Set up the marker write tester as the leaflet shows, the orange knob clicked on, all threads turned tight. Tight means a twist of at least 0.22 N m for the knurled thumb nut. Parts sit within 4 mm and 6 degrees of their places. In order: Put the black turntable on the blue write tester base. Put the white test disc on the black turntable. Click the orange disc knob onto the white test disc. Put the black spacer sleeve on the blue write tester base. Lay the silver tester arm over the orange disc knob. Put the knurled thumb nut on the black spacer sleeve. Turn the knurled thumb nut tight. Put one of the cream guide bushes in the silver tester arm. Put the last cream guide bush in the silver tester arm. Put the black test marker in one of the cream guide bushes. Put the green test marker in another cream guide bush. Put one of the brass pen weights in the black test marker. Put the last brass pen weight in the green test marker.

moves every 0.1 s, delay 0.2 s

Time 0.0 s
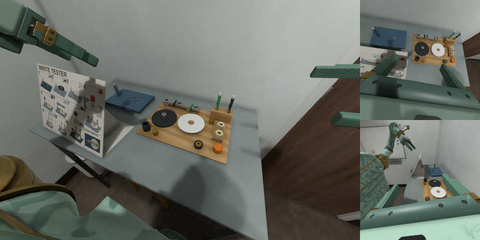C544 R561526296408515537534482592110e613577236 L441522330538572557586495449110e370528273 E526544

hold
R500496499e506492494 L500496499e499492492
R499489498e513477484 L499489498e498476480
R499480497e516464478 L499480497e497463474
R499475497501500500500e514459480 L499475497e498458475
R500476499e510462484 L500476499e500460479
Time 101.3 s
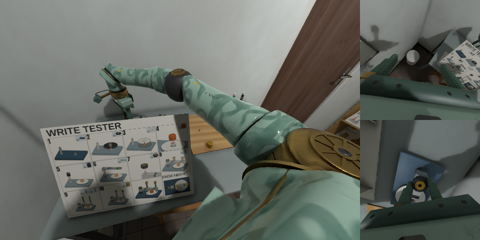C541 R437597368501600500436501577037e501537335 L383522213460573556578495562110e425516121 E457541

R501499499500556500500
R501499499501556500500
R501499499501556500500
R501499499501556500500
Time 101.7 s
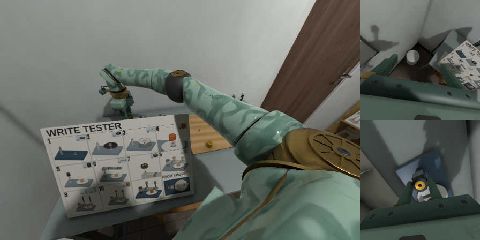C541 R437597368501600500511500599037e501538335 L383522213460573556578495562110e425516121 E457541

R501499499500556500500
R501499499500556500500
R501499499500556500500e501507500
R501499499501556500500
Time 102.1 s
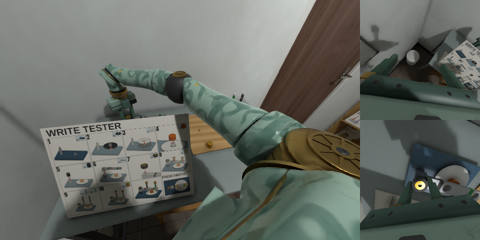C541 R437597368501600500579499561037e501539335 L383522213460573556578495562110e425516121 E457541

R501499499501556501500
R501499499500556501500
R500499499500556501500
R500499499500556501500
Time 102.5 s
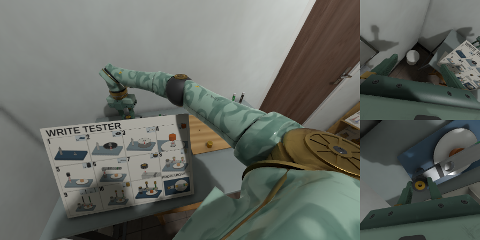C541 R437597368501600501600499494037e502541335 L383522213460573556578495562110e425516121 E457541

R500499499500557501500
R500499499500556501500
R500499499500548501500
R500499499500534501500
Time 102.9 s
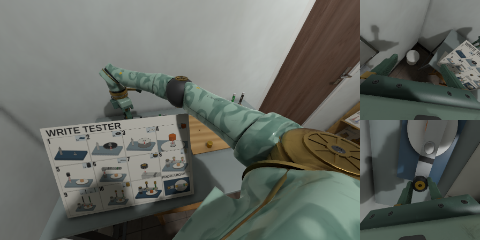C541 R437597368501600501557500418037e501543335 L383522213460573556578495562110e425516121 E457541

R500499500500523500500
R500499500500519500500
R500499500500518500500
R500499500500518500500
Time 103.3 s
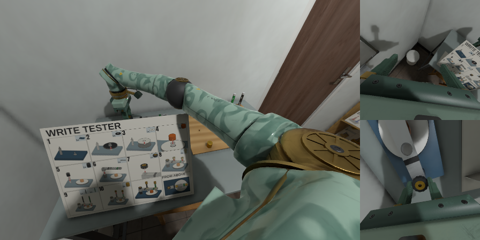C541 R437597368501600500510500400037e501544335 L383522213460573556578495562110e425516121 E457541

R500499500500518501500
R500499500500519501500
R500499500500519500500
R500499500500518500500
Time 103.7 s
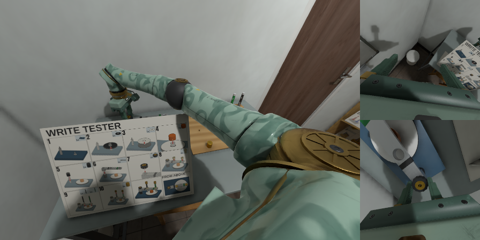C541 R437598368501600500480500402037e501544335 L383522213460573556578495562110e425516121 E457541

R500499500500518500500
R500499500500518500500
R500499500501515500512
hold
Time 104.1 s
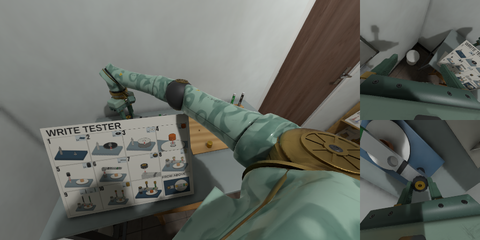C541 R437598368501600500454501411037e501545335 L383522213460573556578495562110e425516121 E457541

hold
hold
R501500500500488500500
R501500500500467500500
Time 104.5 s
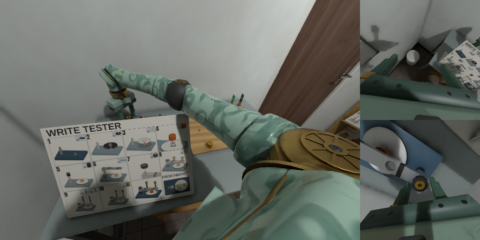C541 R437597368501600501443501418049e501545335 L383522213460573556578495562110e425516121 E457541

R500499500499452500500
R500499499499446500500
R500500499500453500500
R501500500501467500500
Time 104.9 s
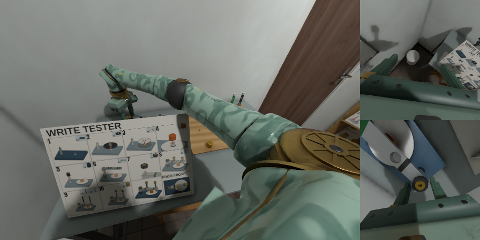C541 R437598368501600501470501405049e501544335 L383522213460573556578495562110e425516121 E457541

R501499500500478500500
R500499500500482500500
R500499500500483500500
R500500500500482500500
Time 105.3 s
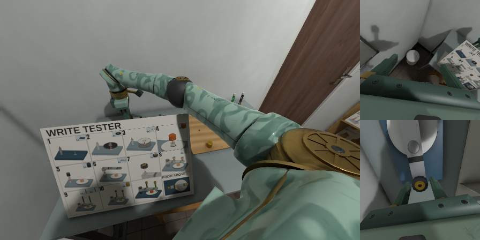C541 R437597368501600501531500405049e502543335 L383522213460573556578495562110e425516121 E457541

R501500500500474500500
R500500499500461499500
R500499500500450499500
R500499499500446500500
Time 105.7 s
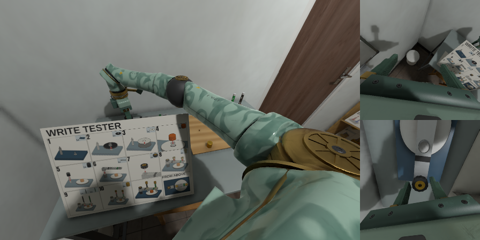C541 R437598368501600500558500419049e502542335 L383522213460573556578495562110e425516121 E457541

R501499500500446500500
R501500500500446500500
R500500500500445500500
R500499500500445500500e500500500
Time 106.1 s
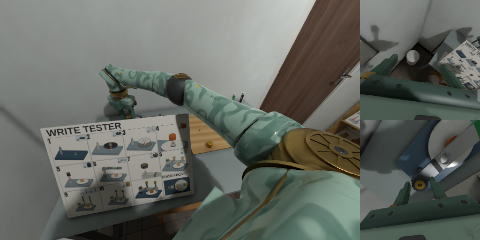C541 R437597368501600501598499479049e502541335 L383522213460573556578495562110e425516121 E457541

R500499500500445500500
R501500499500446500500
R501500500500446499500
R500499500500445499500
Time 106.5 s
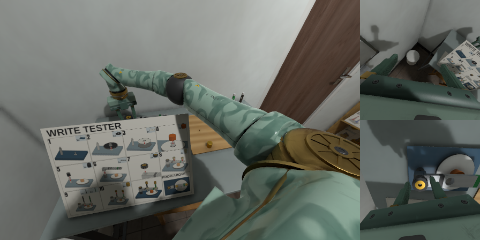C541 R437598368501600501589499546049e501540335 L383523213460573556578495562110e425516121 E457541

R499499500500445500500
R500499500500446500500
R501500500499446500500
R501500500499446500500
